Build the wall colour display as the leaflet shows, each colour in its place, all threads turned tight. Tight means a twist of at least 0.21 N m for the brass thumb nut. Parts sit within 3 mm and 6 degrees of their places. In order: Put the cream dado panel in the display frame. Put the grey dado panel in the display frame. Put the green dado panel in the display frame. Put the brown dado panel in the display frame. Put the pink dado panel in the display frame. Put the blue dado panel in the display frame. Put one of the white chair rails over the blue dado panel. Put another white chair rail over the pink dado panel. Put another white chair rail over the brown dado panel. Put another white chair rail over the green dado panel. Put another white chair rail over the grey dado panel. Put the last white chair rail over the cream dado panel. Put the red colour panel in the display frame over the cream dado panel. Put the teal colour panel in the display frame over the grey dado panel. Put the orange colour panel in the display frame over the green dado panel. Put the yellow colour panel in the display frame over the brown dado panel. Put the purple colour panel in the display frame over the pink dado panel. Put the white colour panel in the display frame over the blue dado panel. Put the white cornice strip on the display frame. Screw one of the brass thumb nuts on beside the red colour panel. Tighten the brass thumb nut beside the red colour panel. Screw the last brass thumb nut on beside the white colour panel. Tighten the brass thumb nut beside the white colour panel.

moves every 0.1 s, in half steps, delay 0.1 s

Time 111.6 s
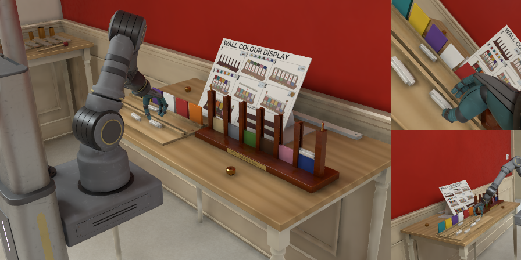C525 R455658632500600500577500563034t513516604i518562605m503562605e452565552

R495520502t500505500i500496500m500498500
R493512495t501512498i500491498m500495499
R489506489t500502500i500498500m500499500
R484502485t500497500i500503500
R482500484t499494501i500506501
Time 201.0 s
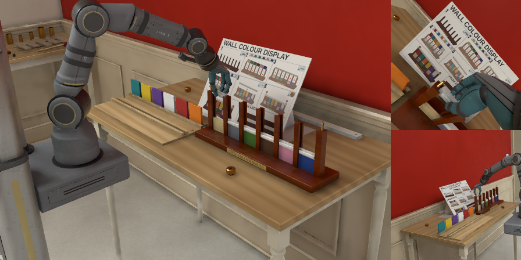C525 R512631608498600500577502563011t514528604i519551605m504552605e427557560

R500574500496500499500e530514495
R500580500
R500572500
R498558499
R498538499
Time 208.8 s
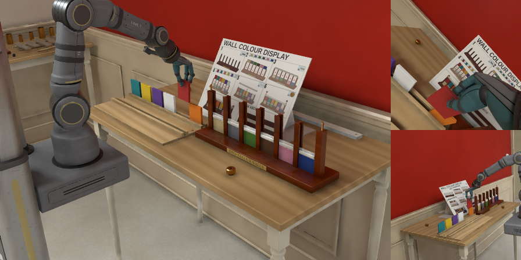C525 R484629638499600504578498562004t513533605i518549606m503549606e415554566

R625432450507500503500
R618436435508500501500
R603440418508500501500
R577446403508500501500
R552454396
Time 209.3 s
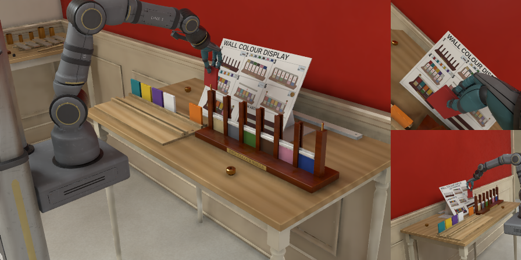C525 R509615625497599510579496562004t513533605i518549606m503549606e423556564

R528470401506500502500
R511486418
R503502443
R500514468
R499516487
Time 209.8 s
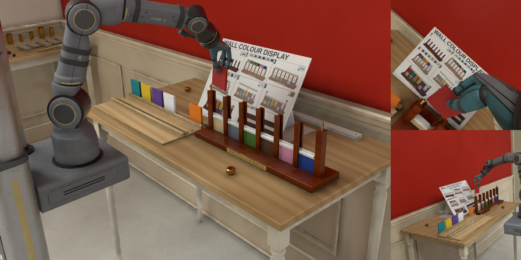C525 R513611607496599513579495562004t513533605i518549606m503549606e422555560

hold
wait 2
R502500501
R501504503502496501500
R503510503502494501500
R502512501502494501500
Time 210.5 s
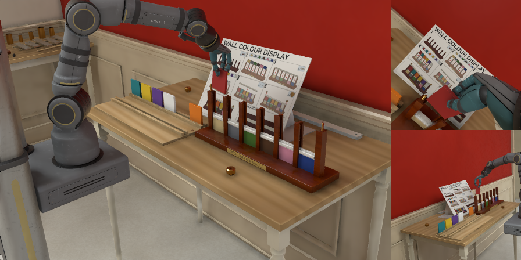C525 R513612606496599513578495562004t513533605i518549606m503549606e422556560

R502514501
R503512499
R504508495
R503506497497500497500
R499506502492500493500
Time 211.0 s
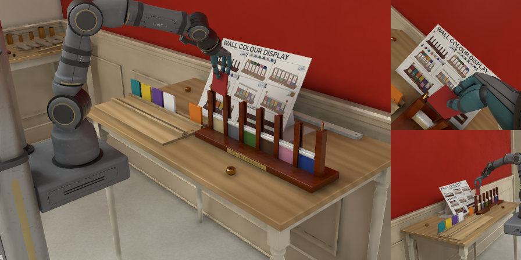C525 R513615606496599514577495564004t513533605i518549606m503549606e424556559

R494508509487500489500
R491508512487500489500
R492506510488500491500
hold
hold
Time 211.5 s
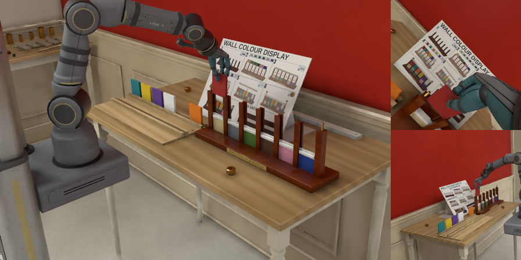C525 R512617607503600506576494564004t513533605i518549606m503549606e421555560

hold
hold
R500506500
R500514500
R500530500501500498500
R500544500499502497500
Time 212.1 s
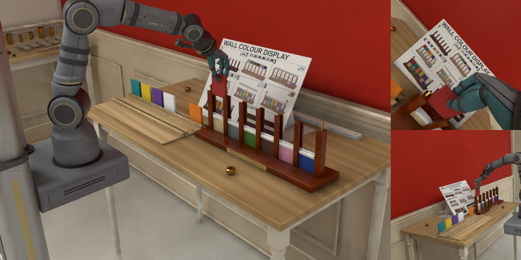C525 R512618607503600505576495564004t513533605i518549606m503549606e421555560

R500558500
R499564502
R500558500
R500548500e521506491
R502532501
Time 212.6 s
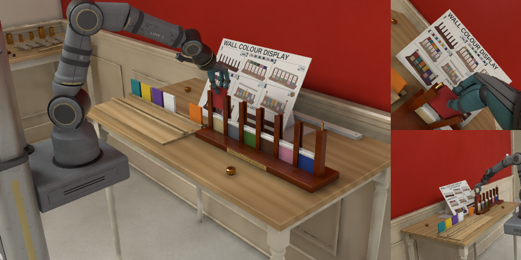C525 R512630608504600504577494564004t513533605i518549606m503549606e425556560

R502522501
hold
hold
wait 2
R500502500t499501499i500498499m500497499
R500504500t500499500i500499500m500499500
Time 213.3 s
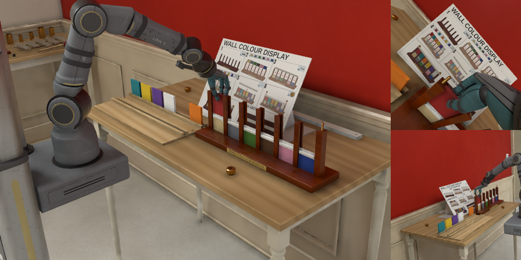C525 R512634608504600504577494564004t513532605i518549606m503549606e426557559

R500502500i500501500m500501500
R502498501t500499500i500502500m500502500
R502486501t500499500i500503500m500503500
R499472502t500498500i500503500m500503500
R494458509t500492500i500507500m500508500
